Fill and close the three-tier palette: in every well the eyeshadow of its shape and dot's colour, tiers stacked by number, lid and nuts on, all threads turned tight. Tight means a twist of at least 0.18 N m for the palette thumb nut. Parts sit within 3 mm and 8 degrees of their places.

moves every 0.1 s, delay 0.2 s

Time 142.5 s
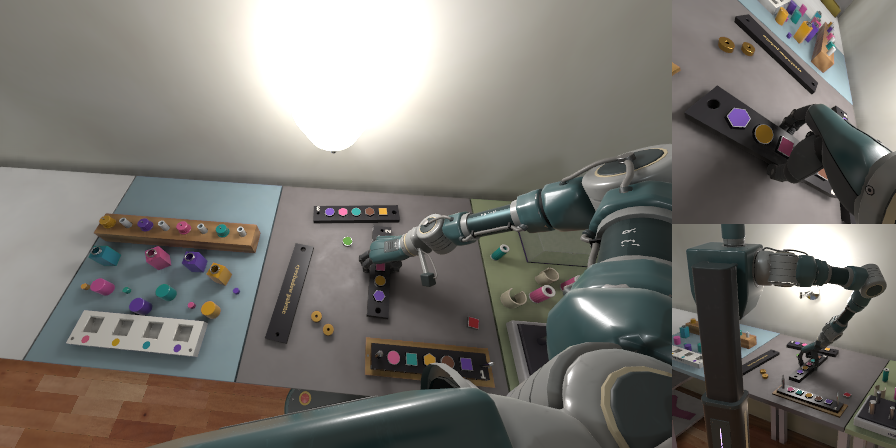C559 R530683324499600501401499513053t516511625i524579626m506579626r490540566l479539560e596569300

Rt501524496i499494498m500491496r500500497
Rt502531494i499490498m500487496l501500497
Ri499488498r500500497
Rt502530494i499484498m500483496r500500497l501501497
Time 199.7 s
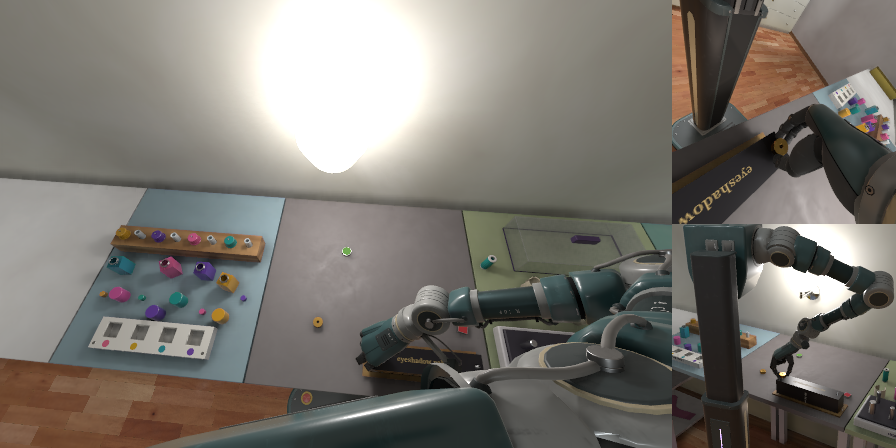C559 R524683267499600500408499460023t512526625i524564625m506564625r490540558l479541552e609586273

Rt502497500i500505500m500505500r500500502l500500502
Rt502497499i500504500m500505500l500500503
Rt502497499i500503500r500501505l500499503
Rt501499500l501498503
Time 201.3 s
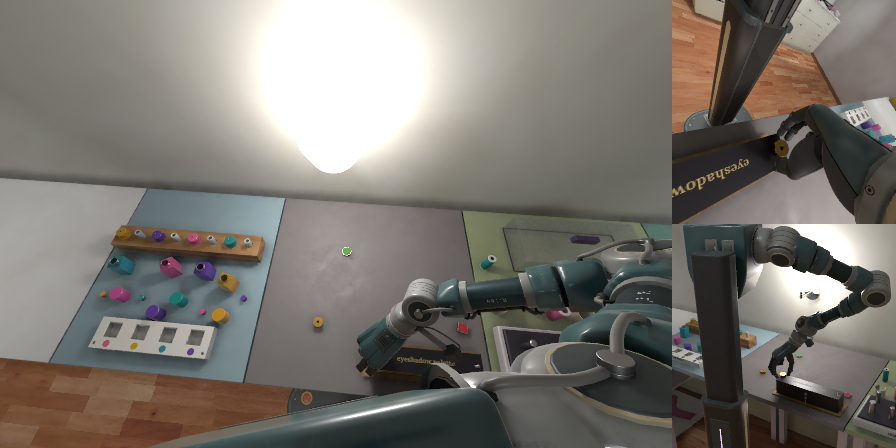C559 R524683267500600501433500426033t515523624i524571625m506571626r490540566l479539559e603589281

R499500500500447500500
R499499500500446500500
R500500499500446499500
R499500499500446499500e454508528
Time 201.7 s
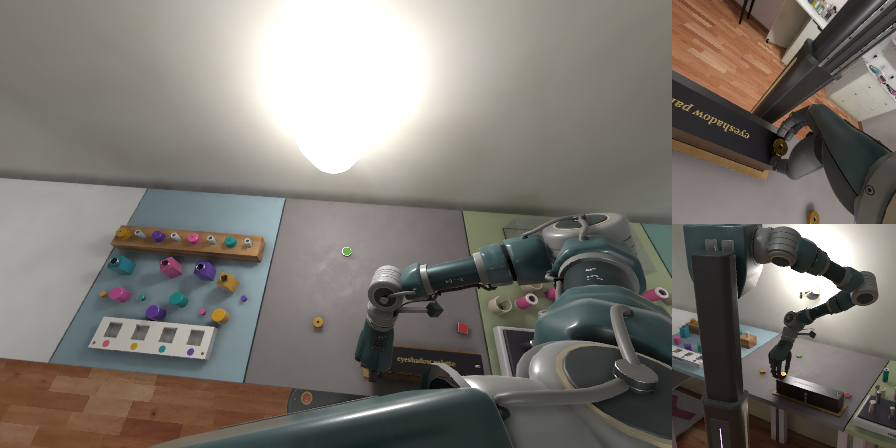C559 R524684266499600500500500400033t515523624i524571625m506571626r490540566l479539559e588594294

R499500499501447500500
R499500500501447500500
R499500500501446500500
R499500499500450499500e455503516
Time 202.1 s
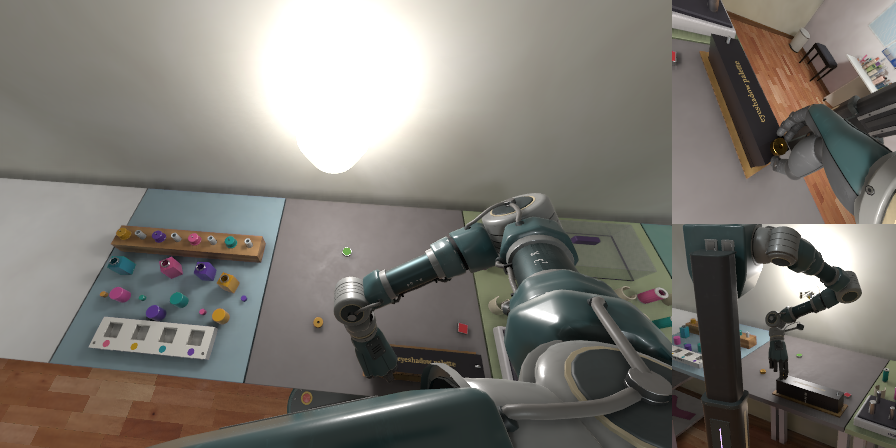C559 R524684266499600500562501421033t515523624i524571625m506571626r490540566l479539559e575596302

R499500499500458499500i500499500m500499500
R499500499500467500500t500506500i500494500m500494500
R499499499501475500500t500511500i500490500
R499500499501489500500i500495500m500494500
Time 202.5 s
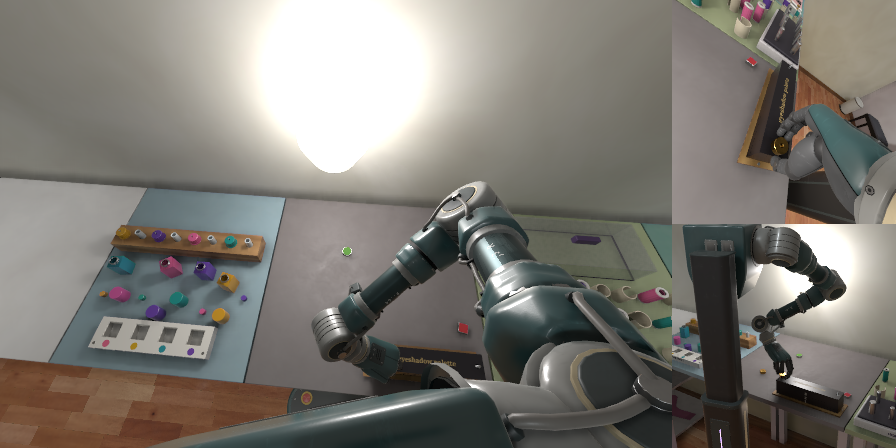C559 R525683266499600500598501481031t515524624i524569625m506569626r490540566l479539559e555597309

R499500499500505500500t500504500i500500499m500494500
R499500499500520500500t500502499i499496499m500497499r500500499
R499500499500530500500t501508497i499493498m500495497r500500497l500501498
R499500499500540500500t502509497l501500497
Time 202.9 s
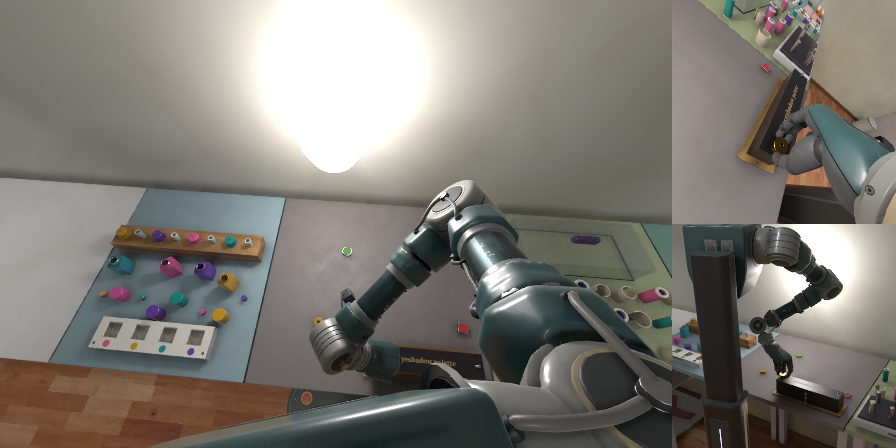C559 R525683267499600500598501480021t514529625i524566625m506565626r490540566l479539559e555598309

R500500499500548500500m500496498r500500497l501501497
R500500498500552500500r500500497l501501497
R500500498500553500500t503509498r500500497e545492482
R500500498500553500500t503511497i499494499r500500497l500500498
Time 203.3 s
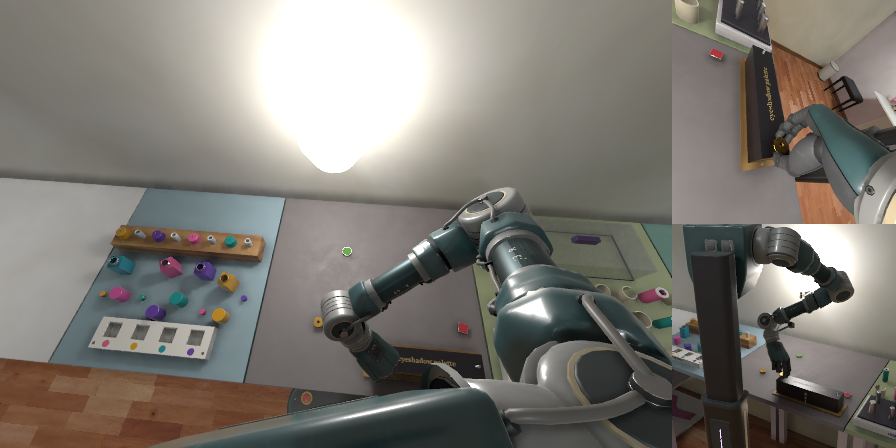C559 R524683267499600500567501426020t514529624i524564625m506564625r490540562l479540556e571597304

R500500498500553500500t503513496m500496498r500500497l500500498
R500500497500554500500t503514496i498493498l500500498
R500499497500554500500r500501497l500501498
R499499496500554500500
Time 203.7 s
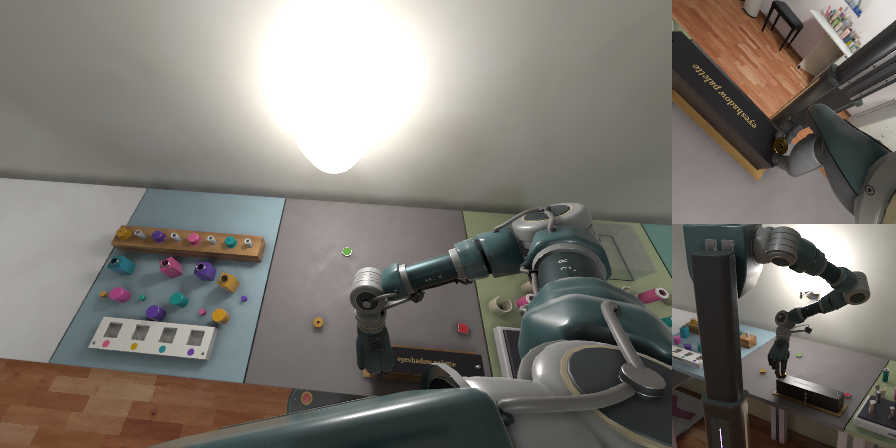C559 R524684267500600501497501400019t514529624i524564625m506563625r491540559l479540553e589594294

R499500496500553500500l500501499e537485467
R499500497500549501500r499501499l500501499e531485470
R499500497500543501500t504513497
R498499496500534500500t502506499i500497500m500498500
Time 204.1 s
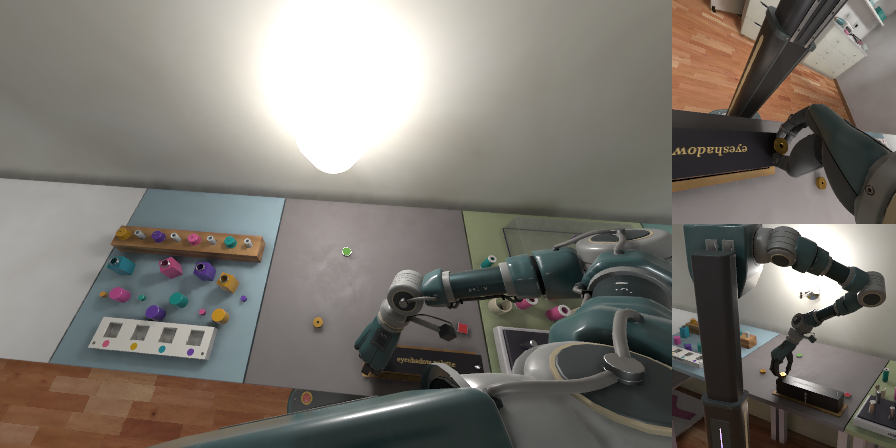C559 R524684267500600500431500428019t514529624i523564625m506563624r490541557l479541551e603589281

R498499496500525500500t500499500i500501500m500501500r501499500l500499501
R498499496500515501500
Rt501499500i500502500m500502500
Rt501499500i500503500m500502500
